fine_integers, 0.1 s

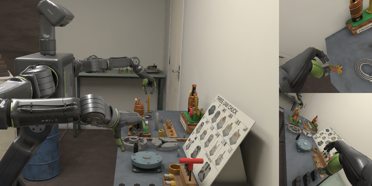R 363 -334 202, 28 30 -91, 61 68 41, 66, tips 15 6 124, 24 87 125, 7 87 125, -10 40 66, -21 39 59. L 481 695 141, 0 0 -100, -97 -24 0, 25, tips 15 -27 125, 24 -67 125, 6 -67 125, -10 -40 66, -22 -39 59. Base. Camera 354 -1243 546, 3 98 -21, 100 -3 3
36256,-33411,20155,10499,27357,5870,6632,1500,589,12433,2399,8710,12516,683,8733,12504,-993,4037,6562,-2120,3934,5950,48051,69530,14116,24750,-19329,27,2462,1505,-2716,12471,2377,-6665,12525,603,-6692,12530,-960,-4009,6601,-2156,-3916,5920,0,0,0

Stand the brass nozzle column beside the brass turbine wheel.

36268,-33399,20154,10501,27358,5885,6622,1497,617,12434,2401,8790,12510,679,8749,12506,-996,4039,6578,-2164,3924,5889,48017,69386,12587,24748,-19333,30,2484,1519,-2694,12474,2374,-6671,12528,601,-6724,12538,-965,-4009,6615,-2146,-3913,5946,0,21,2
